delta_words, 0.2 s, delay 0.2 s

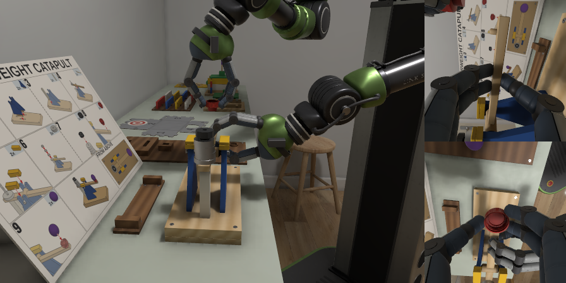R 0 132 685, 0 100 1, 99 0 13, 23, tips 0 -20 145, 12 19 146, -12 20 146. L 5 189 602, -100 4 6, 4 100 0, 4, tips 0 12 145, 12 -9 146, -12 -9 146. Base. Camera 1069, 0 31 95, 100 0 0

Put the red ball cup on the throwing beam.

R left 1 down 19 near 29 ccw 8 close 15t500508498i500493498m500492498 L right 0 close 4t500479490i500518491m500518491 B500500500
